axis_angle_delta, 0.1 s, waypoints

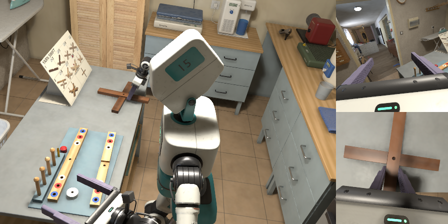R 317 -623 27, 31 -6 -95, -20 -98 0, 39. L 417 404 406, 90 -43 -7, -44 -89 -10, 128. Base. Camera 223 953 1151, -7 -79 -61, -99 -1 13

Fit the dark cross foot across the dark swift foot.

right position: -0.1 0.1 -0.7; rotation: -0.31 -0.95 0.00 1.1; gripper: 0.0
left position: 0.0 0.0 0.0
base: 0.0 0.0 0.0
